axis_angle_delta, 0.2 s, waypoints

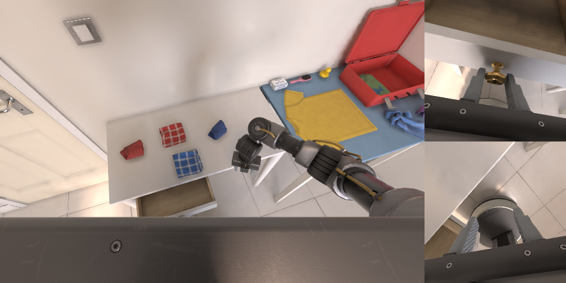R 426 -144 832, -2 -6 -100, -25 -97 7, 60. L 219 146 684, 72 23 -66, 30 -95 0, 34. Base. Head 0 60. Camera 117 0 1622, 50 0 -87, 0 -100 0

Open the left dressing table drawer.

right position: 0.0 0.0 0.0
left position: -0.4 0.0 0.0; rotation: 0.05 1.00 -0.03 0.5; gripper: 2.4
base: 0.0 0.0 0.0
